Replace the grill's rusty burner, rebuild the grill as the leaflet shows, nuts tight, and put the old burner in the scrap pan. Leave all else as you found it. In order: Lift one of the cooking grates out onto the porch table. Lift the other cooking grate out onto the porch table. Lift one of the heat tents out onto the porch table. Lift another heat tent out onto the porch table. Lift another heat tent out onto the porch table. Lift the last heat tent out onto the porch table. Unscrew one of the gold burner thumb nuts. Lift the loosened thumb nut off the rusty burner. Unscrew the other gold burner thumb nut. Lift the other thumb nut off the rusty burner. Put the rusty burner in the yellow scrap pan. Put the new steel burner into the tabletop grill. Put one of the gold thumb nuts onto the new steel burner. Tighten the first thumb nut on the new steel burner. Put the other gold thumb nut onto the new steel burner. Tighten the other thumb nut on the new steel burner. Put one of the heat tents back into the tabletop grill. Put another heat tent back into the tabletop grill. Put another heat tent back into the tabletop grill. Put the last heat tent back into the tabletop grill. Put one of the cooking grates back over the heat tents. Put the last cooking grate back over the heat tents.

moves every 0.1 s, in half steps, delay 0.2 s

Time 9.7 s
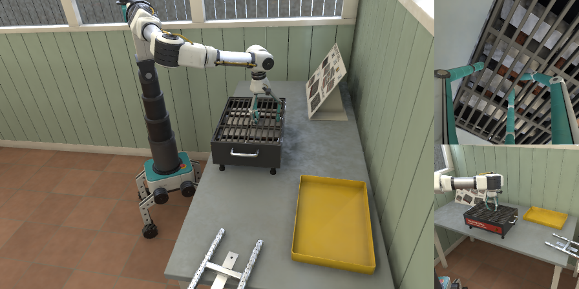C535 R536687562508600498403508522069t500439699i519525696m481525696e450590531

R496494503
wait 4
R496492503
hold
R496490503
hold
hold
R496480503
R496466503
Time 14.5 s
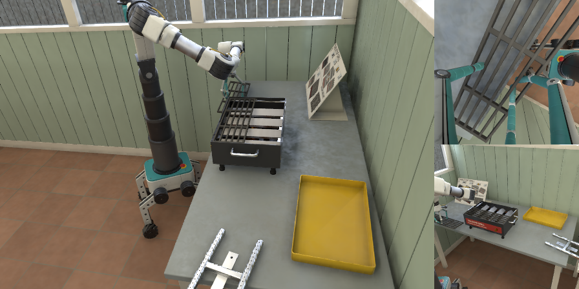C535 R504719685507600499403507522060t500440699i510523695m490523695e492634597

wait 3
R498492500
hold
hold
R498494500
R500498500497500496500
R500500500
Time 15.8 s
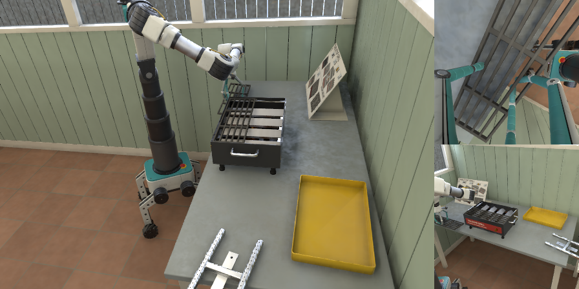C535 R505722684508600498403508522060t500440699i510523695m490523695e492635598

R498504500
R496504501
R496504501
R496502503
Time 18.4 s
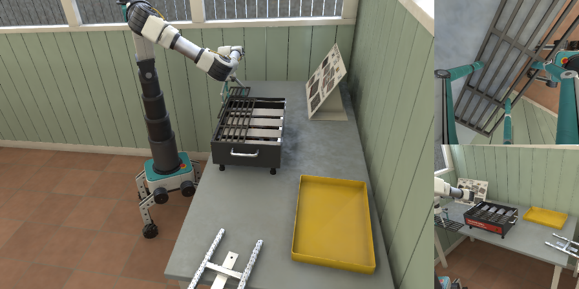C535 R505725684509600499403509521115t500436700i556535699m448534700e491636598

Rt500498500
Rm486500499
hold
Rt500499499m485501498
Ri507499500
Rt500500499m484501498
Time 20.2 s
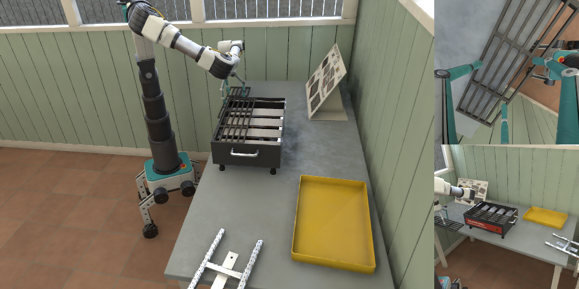C535 R505715684508600499403508521139t500431700i568533699m424536697e492634597

R497326472498500502500t500484500i506508501m500506503
R496326456t500487500i507506501m496505502
R498348431499500504500
R498380407
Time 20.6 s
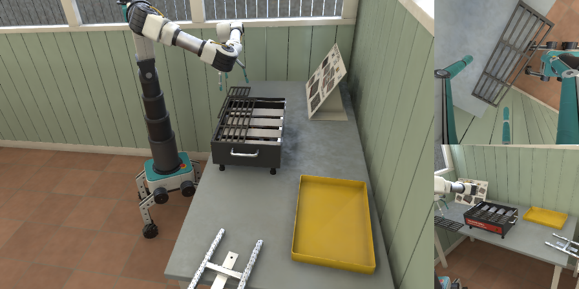C535 R505690682508600499403508521172t500408700i580546699m419546699e497625595

R499420378499500504500
R498454354501500504500
R499480336501500504500
R497492326501500504500
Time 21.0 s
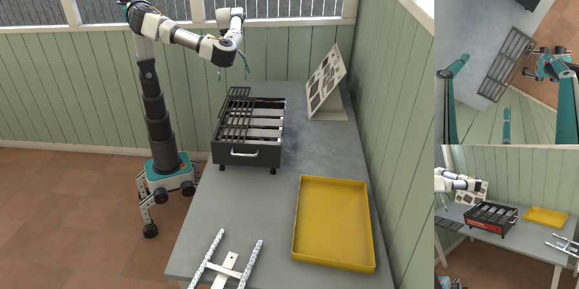C535 R505672667506600499403507521175t500404700i583548700m416548700e496615583

R498496319499500504500
R496498320499500504500
R498496319499500504500
R498496319499502504500
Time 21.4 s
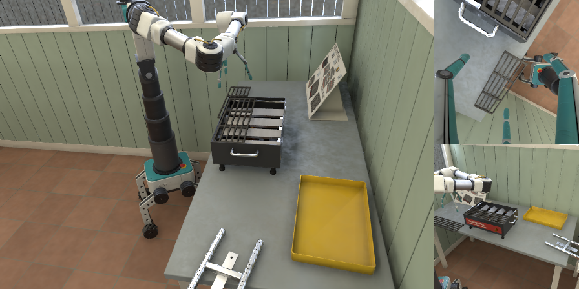C535 R506671640504600500402504521175t500404700i583548700m416548700e483608558

R498496319
R498496318501500504500
R500496317
R500496317500500502500
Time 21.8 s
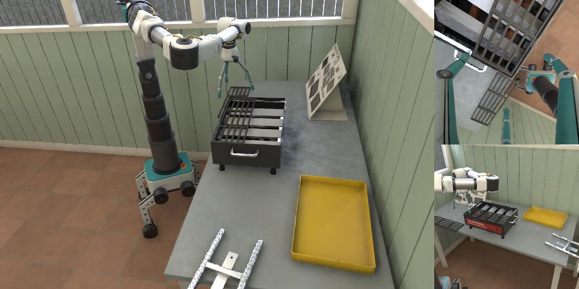C535 R505671612502600500402502522175t500404700i583548700m416548700e462597538

R500498327e383420460
R498500342e402436475
R498506372e426452485
R498512407
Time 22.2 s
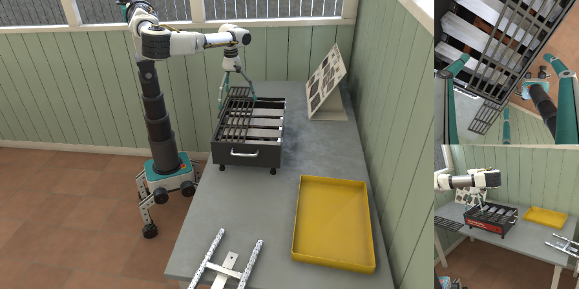C535 R506671584501600500402501522175t500404700i583548700m416548700e442582528

R498512443
R499508472498500500500
hold
hold
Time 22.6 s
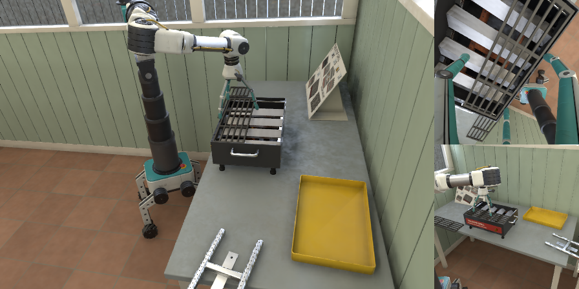C535 R506673570501600500402501522175t500404700i583548700m416548700e432576525

R496498501
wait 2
R496510503
R498530502
R498548502
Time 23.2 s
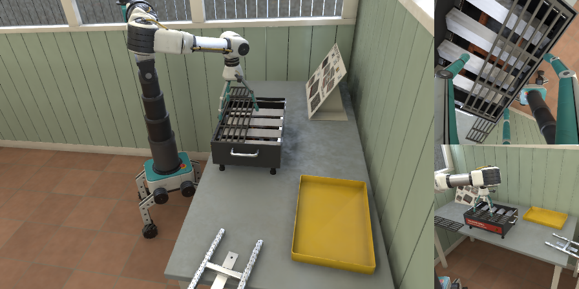C535 R506673568500600500402500522175t500404700i583548700m416548700e432575525

R498556502
R496554503
R496544503
R496530501
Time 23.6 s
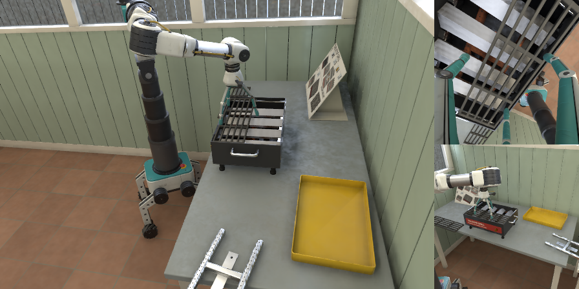C535 R506680569500600500402500522175t500404700i583548700m416548700e434577526

hold
hold
Rm501500500
Rt500505500i496498500m505498500
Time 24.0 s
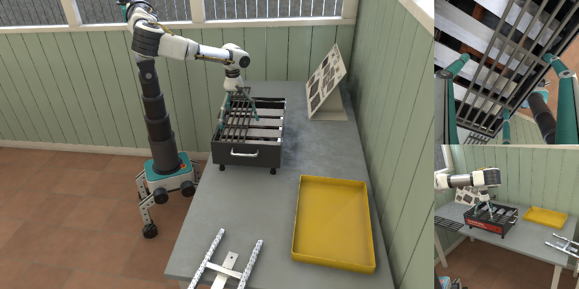C535 R506685568500600500402500522175t500404700i583548700m416548700e435578526

hold
Rt500504500m504498500
Rt500504500i501501500m499500501
Rt500504500m499501501
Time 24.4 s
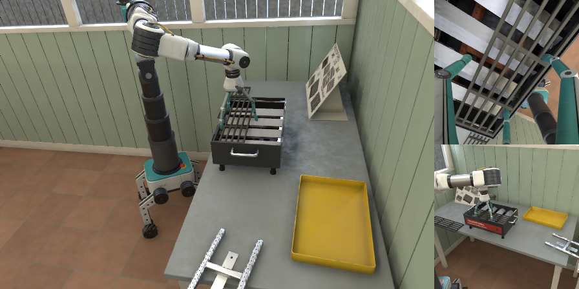C535 R506686568500600500402500522172t500409700i581546700m419547699e435578526

Rt500504499
R498498502t500504500
Rt500504500m499500500
Rt500505500
Rt500504500
Rt500504500
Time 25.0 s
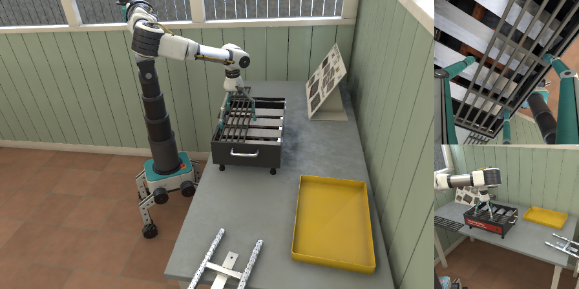C535 R506686568500600500402500522169t500416700i582547700m418548700e435578526

Rt500505500
hold
Rt500505500
Rt500505500
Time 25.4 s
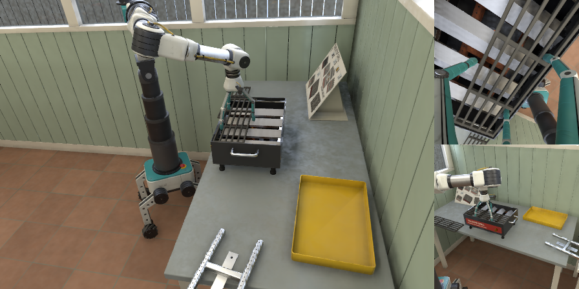C535 R506686568500600500402500522165t500423700i582547700m417548700e435578526

Rt500505500
Rt500505500
Rt500510501i487492504m513493504
Rt500528500i462478507m538479508
Rt500546496i439466504m560466504
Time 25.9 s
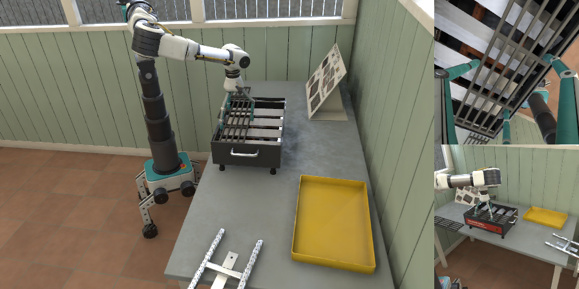C535 R506686568500600500402500522161t500429699i582547700m417548700e435578526

Rt500549495i435464502m564464503
Ri435464502m563464502
Ri435462502m563463503
hold
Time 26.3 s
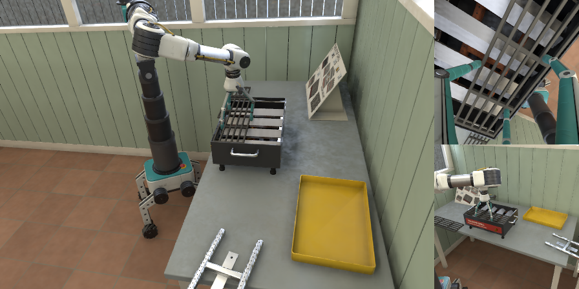C535 R506686568500600500402500522153t500433699i578545701m422545701e435578526

hold
R494484503
R494470503
R496448503
R497426505
R502424510
R508426521
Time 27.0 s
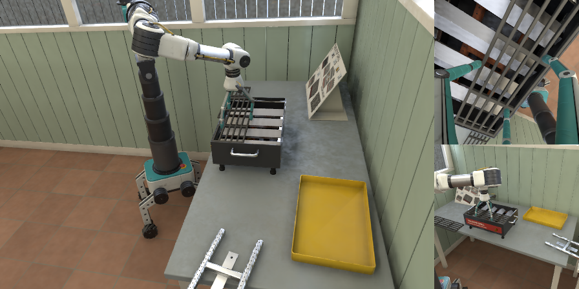C535 R506684568500600500402500522152t500433699i578545701m422545701e435577526

R522444545
R539460572
R557476602
R573484627
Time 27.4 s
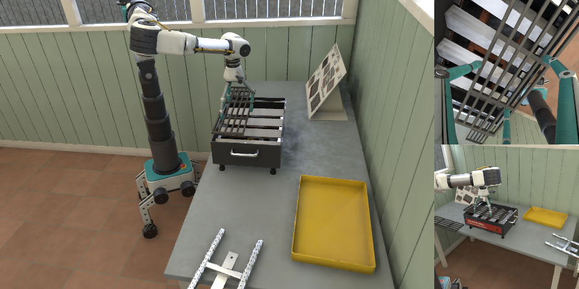C535 R507674571501600500402501522152t500433699i578545701m422546701e434576526

R583488646
R589488657i436463502m562462503e646590576
R592488660e646582592
R592488662e640570603
